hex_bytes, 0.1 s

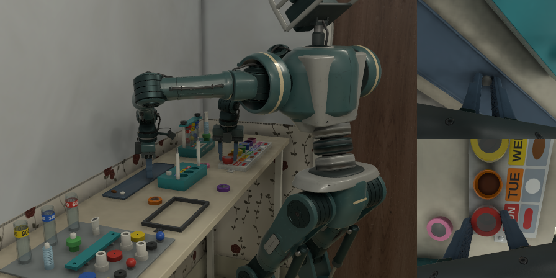R 66 516 1679, -1 99 15, 99 3 -12, 43. L -214 538 1565, 0 100 0, 13 0 -99, 15. Base. Camera 557, 0 26 97, 100 1 0

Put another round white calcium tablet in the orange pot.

8017FE815800800800B3E800800800800800800E33800800800
